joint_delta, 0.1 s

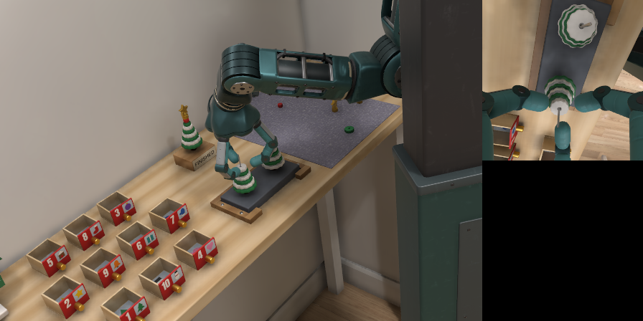R joints -91 3 107 -36 -90 -121, 142 340 930, 0 0 -100, -91 -42 0, 32, tips 0 -26 136, 20 12 137, -21 12 137. Torso joints 813. Base. Camera -827 353 1592, 83 -1 -55, -13 -98 -17

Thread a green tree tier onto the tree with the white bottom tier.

R500500500500500500503t500499500i502501500m498501500 B500500500
